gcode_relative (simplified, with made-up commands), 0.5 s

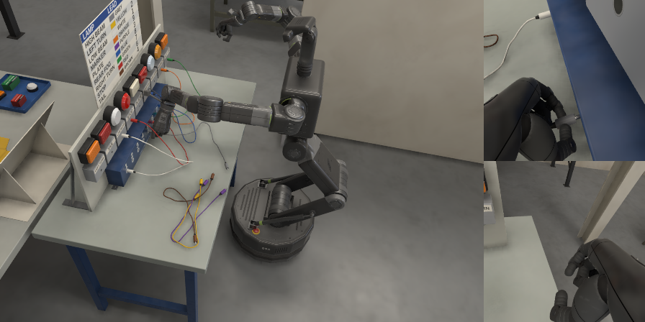R 448 -320 280, 21 27 -94, 78 -63 -1, 12, tips 17 28 106, 17 66 108, 6 44 74, -10 40 66, -21 39 59. L 641 200 35, 38 -13 -91, 15 -97 20, 1, tips 18 -35 105, 18 -57 107, 7 -45 63, -10 -43 56, -22 -42 51. Base. Camera 57 1428 1299, 8 -68 -73, -98 -20 8

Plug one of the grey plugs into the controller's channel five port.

T1 G91 G1 X-0.5 Y0.0 Z0.2 A0.0 B0.0 C0.0 S11.9
T2 G91 G1 X5.7 Y-0.3 Z2.0 A0.1 B0.8 C3.3 S0.0
T2 M100 (thumb) 0.8 -5.5 -3.7
T2 M100 (index) 1.0 4.0 -4.0
